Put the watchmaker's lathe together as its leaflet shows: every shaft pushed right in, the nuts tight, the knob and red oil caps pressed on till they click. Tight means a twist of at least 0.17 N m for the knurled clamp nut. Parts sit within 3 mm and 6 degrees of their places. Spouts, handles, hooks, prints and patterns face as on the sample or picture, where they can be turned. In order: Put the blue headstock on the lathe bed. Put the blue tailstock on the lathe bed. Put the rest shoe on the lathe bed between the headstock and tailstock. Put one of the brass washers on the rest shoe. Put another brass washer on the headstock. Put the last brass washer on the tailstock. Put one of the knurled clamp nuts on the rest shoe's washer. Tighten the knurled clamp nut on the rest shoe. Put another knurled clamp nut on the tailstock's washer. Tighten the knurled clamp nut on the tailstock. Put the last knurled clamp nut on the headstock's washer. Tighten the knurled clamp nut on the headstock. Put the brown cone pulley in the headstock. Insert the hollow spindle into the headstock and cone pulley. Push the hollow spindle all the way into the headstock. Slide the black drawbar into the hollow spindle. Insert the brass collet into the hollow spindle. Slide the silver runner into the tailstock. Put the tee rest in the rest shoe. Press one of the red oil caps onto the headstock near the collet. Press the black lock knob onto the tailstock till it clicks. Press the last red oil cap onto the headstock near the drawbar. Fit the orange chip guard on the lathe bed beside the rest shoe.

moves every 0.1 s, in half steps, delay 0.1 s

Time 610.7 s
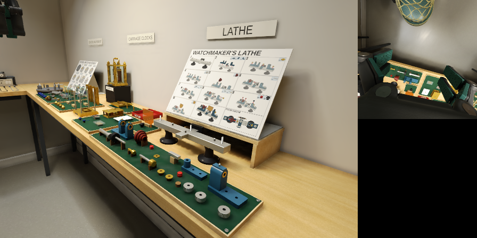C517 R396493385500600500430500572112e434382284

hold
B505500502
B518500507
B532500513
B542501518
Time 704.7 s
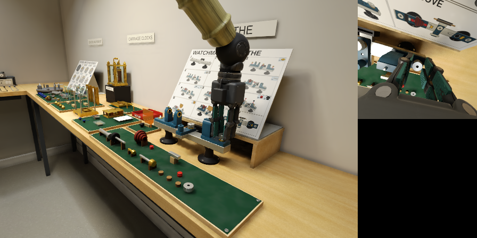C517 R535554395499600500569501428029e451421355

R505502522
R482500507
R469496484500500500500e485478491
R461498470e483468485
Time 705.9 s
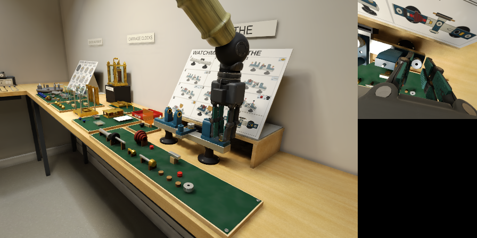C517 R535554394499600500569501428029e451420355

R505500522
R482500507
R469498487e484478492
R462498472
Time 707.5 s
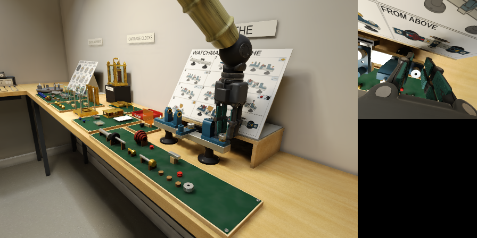C517 R538555398499600500569500428029e452423356

R458498467
R472498471
R491500476
R512500493
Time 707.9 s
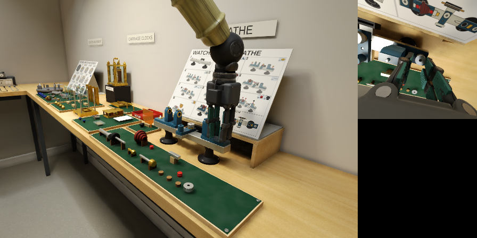C517 R531554392500600500569500428029e448417355

R530500515
R537500530e525524506
R537500534e526526507
R525500531
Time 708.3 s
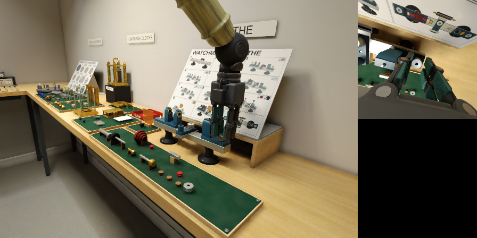C517 R535554394499600500569501428029e451420355

R505500522
R482500507
R469498487
R461498470
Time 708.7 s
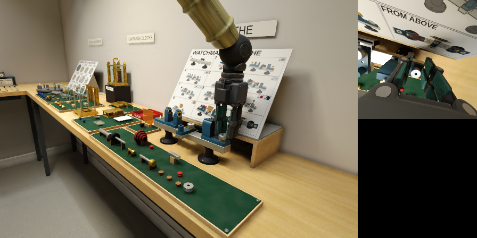C517 R538555398500600500569500428030e452423356

R458498467
R472498471
R493498478
R513500494
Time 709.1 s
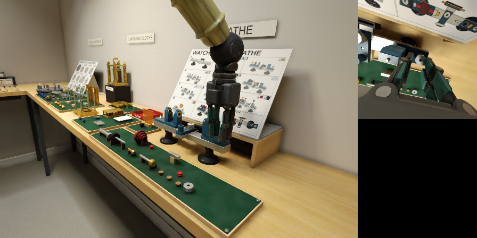C517 R531555392500600500569500428029e447418355

R530500515e524514498
R537502530
R537502534
R525500531
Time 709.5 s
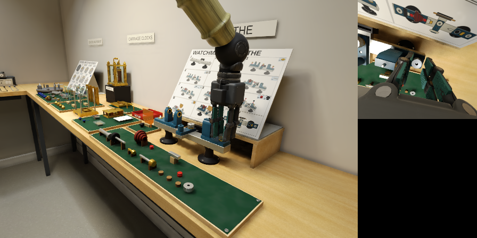C517 R535554394499600500569501428029e451420355

R503500523
R482500507
R469498484
R462498472
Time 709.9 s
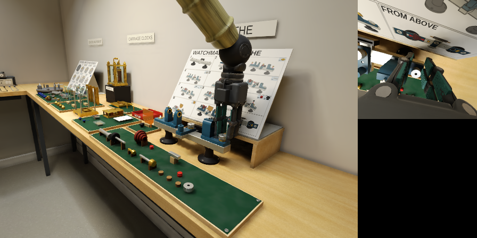C517 R537555398500600500569500428030e452423357

R458498467e480468485
R471498470
R493498478
R513498494
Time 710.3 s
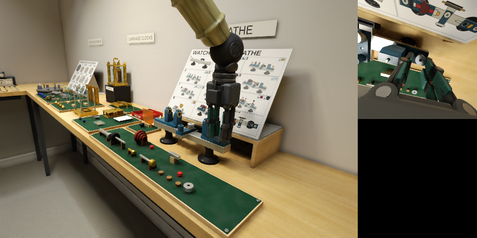C517 R531555392500600500569500428029e448417354

R530500515
R534502529
R537502534
R525500531
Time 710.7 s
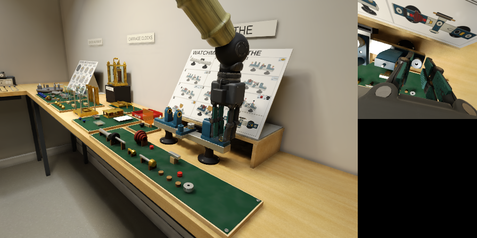C517 R535554394499600500569501428029e451420355

R506500523
R482500507
R468498485e484478492
R470498478
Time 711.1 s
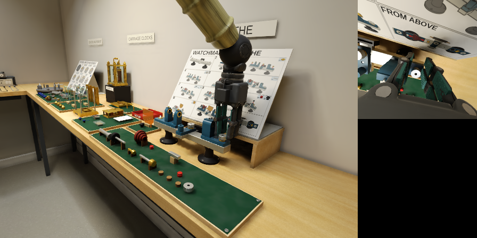C517 R538555398499600500569500428030e451423357

R480498488
hold
hold
R483500488
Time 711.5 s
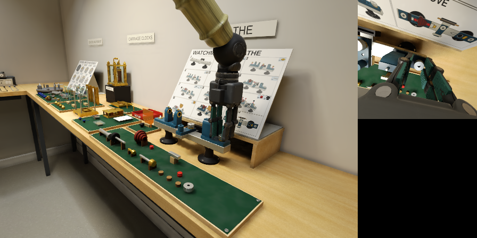C517 R534555395500600500569500428029e450420356

R470500475
R479500473
R502500483
R524500504
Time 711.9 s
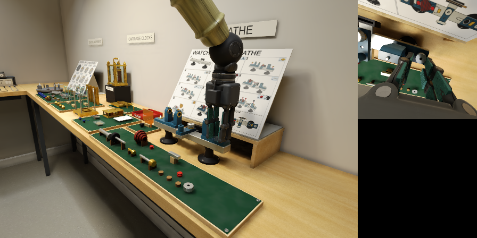C517 R530555391500600500569500428029e448417355

R533502522
R536500532
R533500532e523526507
R517500527
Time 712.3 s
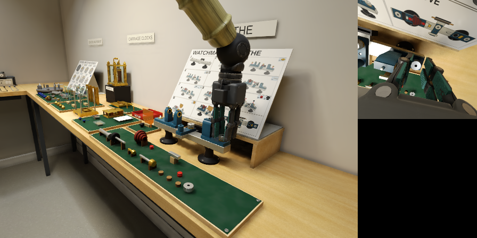C517 R536555395499600500569501428029e451421356

R494500518
R475498497
R464496478
R458498467
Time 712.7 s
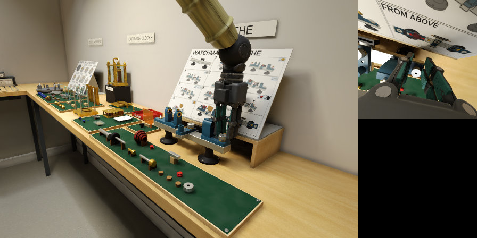C517 R537555398500600500569500428030e451422356

R461500467
R479498473
R503500485
R524500504e522506495
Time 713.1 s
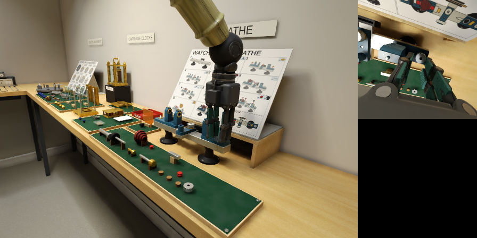C517 R530555391500600500569500428029e447417355

R532502521
R522500518
hold
R500498500
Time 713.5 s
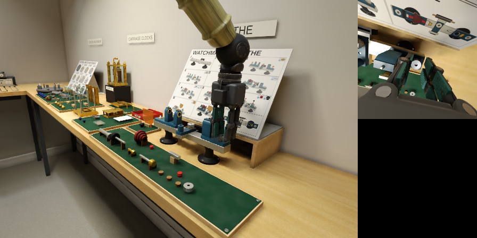C517 R535555394499600500569501428029e451420355

hold
hold
R497502502
R494504505500500500471
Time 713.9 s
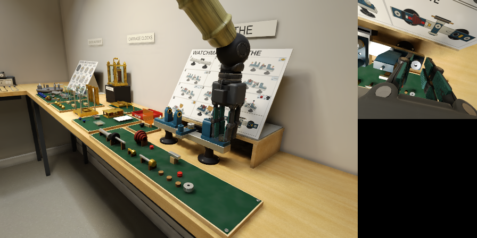C517 R535555394499600500569501428029e451420355

hold
R497500502
hold
R498500501500504500500
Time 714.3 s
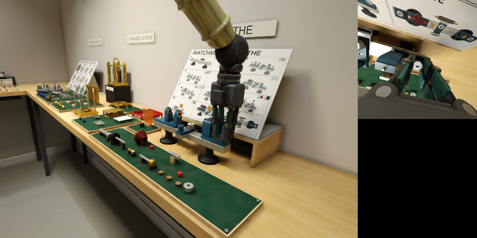C517 R535555395499600500569501428021e451420355

R498500501500516500500
R498500501500530500500
R498498501500538500500
R498498501500540500500
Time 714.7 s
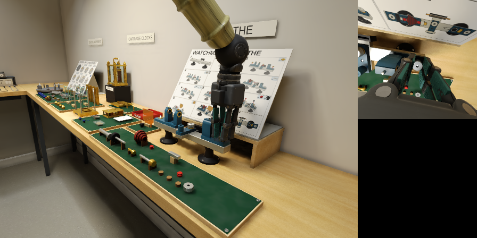C517 R535555395499600500557501418020e449421357

R498498501500538500500e484510512
R498498501500538500500e489506509
R498498501500538500500e500498500
R498498501499538498500e503496498
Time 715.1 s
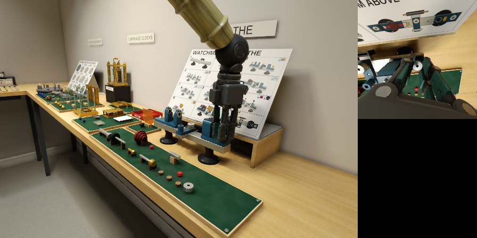C517 R535555394499600500530500405020e446424360

R498498501500538500500
R498498501500538500500e497502502
R498498501500538500500e503496495
R498498501500538500500
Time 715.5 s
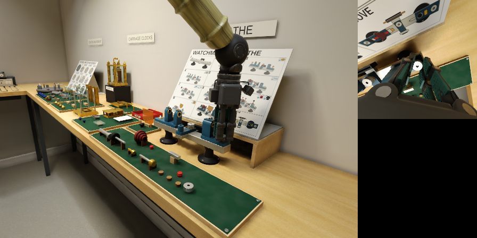C517 R535555394500600500502500400020e446424360

R498498501500538500500e495502504
R498498501500538500500e506496495
R498498501500540500500e503498498
R498498501500538500500
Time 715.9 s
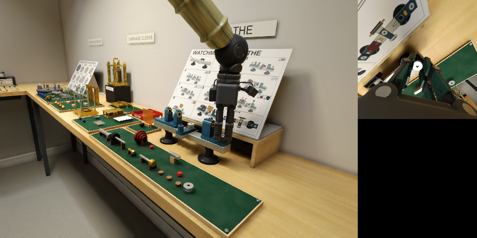C517 R535555394500600500473500404020e446423360

R500500500500496500500
hold
hold
hold
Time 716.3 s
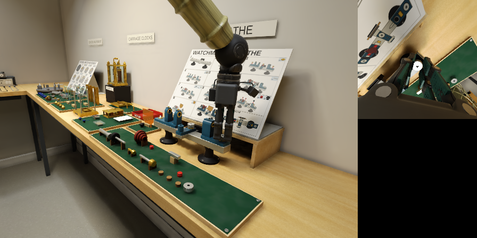C517 R535555394499600500470500404020e446424360

hold
R498500501500508500500
R498500501500516500510
R498500501500514500500
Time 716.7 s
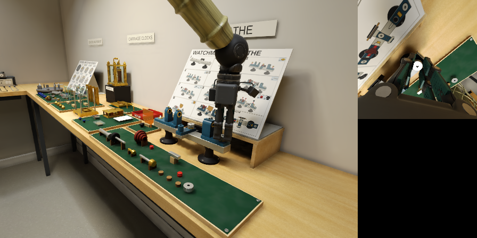C517 R535555394499600500467500405020e446424360

hold
hold
R500496497
R500488497
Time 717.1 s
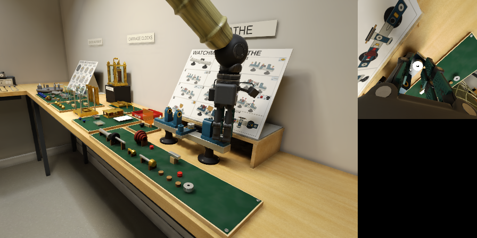C517 R534555395499600500463500407030e445424361

R500474500e495486491
R498456501e503466475
R498442497e501456469
R493442491e489458473
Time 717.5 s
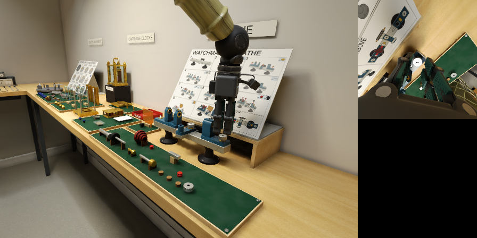C517 R534548395500600500463500407030e445421358

R481452482e488454466
R461458464e484436451
R445458444e475424440
R435460434e472424436
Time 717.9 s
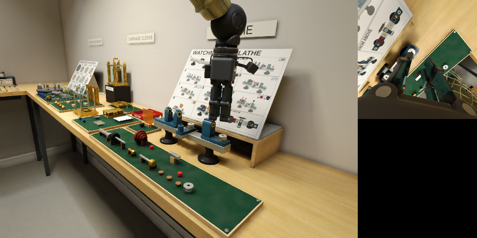C517 R528538389500600500463500407030e442409350

R433464436e469430435
R442472447e473444444
R456480458e479458458
R470486473e484474474
